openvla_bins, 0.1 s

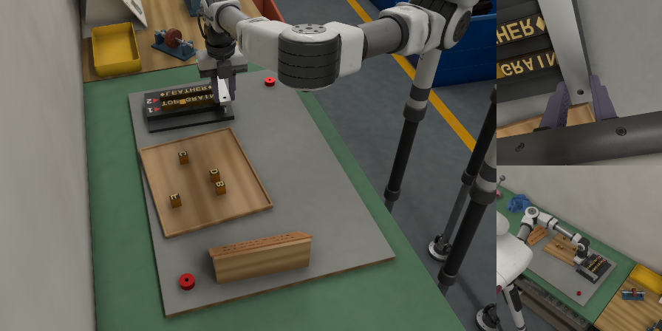R -59 -170 1207, 2 73 69, 98 -17 14, 27. Base. Camera 772, -3 -73 -68

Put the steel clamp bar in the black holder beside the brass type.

128 130 130 128 128 128 0 128 128 128
